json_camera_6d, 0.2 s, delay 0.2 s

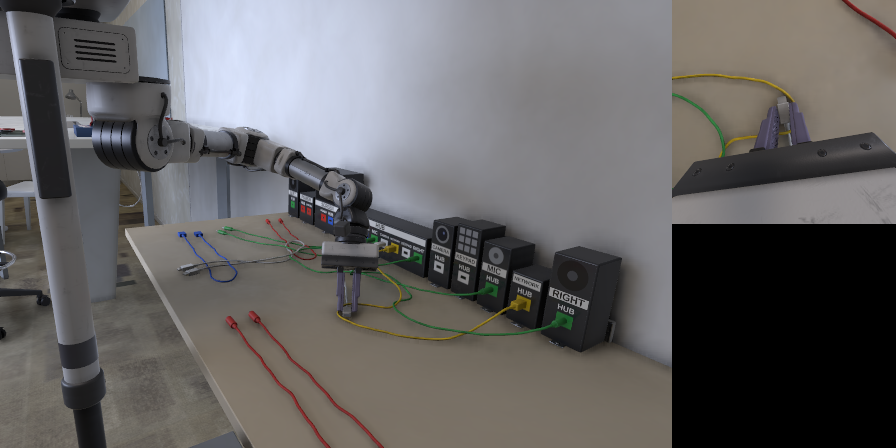R 22 158 826, -6 96 -26, -100 -6 1, 16. Base. Camera 380, 4 -97 -25
{"arm": {"position": [0.022, 0.158, 0.826], "rotation": [0.008, -0.262, -0.965, -0.998, -0.055, 0.007], "gripper": 0.016}, "base": [0.000, 0.000, 0.000]}

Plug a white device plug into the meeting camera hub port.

{"arm": {"position": [0.025, 0.132, 0.821], "rotation": [0.020, -0.253, -0.967, -0.999, -0.048, -0.008], "gripper": 0.000}, "base": [0.000, 0.000, 0.000]}
